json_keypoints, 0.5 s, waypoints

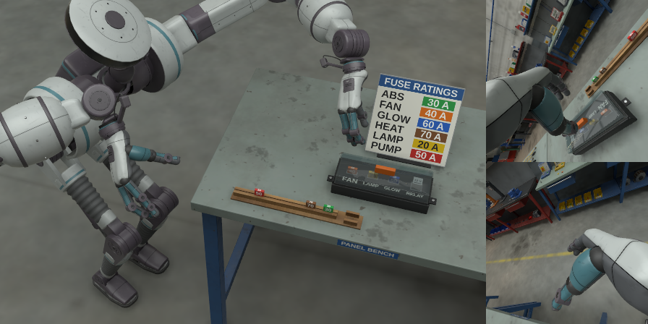R 570 -280 332, 70 41 -59, 22 -90 -37, 119, tips 21 -14 152, 30 130 154, 6 130 155. L 820 291 212, 47 3 -88, -26 96 -11, 70, tips 21 -13 153, 34 -103 155, 9 -103 154. Base. Camera 1346 -1019 1494, -41 57 -72, 82 58 -1
{"right": {"points": [485.9, -328.9, 402.3, 554.3, -216.9, 357.4, 584.8, -342.4, 306.0], "thumb": [21.3, -13.6, 151.9], "index": [29.9, 129.6, 153.6], "middle": [5.7, 130.3, 154.5]}, "left": {"points": [763.6, 287.7, 317.3, 808.6, 334.6, 206.8, 832.2, 248.2, 216.6], "thumb": [21.1, -12.6, 153.2], "index": [33.8, -103.0, 154.6], "middle": [9.3, -103.2, 154.2]}, "base": [0.0, 0.0, 0.000]}

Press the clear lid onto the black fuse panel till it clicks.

{"done": true}
